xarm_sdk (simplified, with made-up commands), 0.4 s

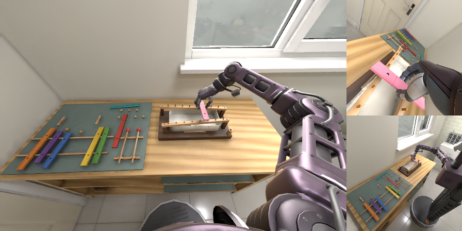R 510 -259 152, 0 0 -100, 20 98 0, 21, tips 12 22 104, 20 56 105, 5 56 105, -9 36 47, -18 35 43. Base. Head -13 47. Camera 129 -21 549, 66 -15 -74, -22 -97 0
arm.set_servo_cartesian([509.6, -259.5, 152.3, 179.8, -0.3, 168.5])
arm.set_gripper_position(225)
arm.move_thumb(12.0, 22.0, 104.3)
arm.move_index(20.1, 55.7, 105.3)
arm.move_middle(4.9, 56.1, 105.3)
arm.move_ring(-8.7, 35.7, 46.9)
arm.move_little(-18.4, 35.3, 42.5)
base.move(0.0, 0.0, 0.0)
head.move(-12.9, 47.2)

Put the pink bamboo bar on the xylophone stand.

arm.set_servo_cartesian([509.1, -259.5, 152.8, 179.9, -0.2, 168.5])
arm.set_gripper_position(69)
arm.move_thumb(12.6, 34.8, 101.4)
arm.move_index(18.6, 49.5, 104.2)
arm.move_middle(5.4, 49.7, 103.2)
arm.move_ring(-8.9, 35.8, 46.7)
arm.move_little(-18.1, 35.3, 42.5)
base.move(-16.7, -82.4, 0.0)
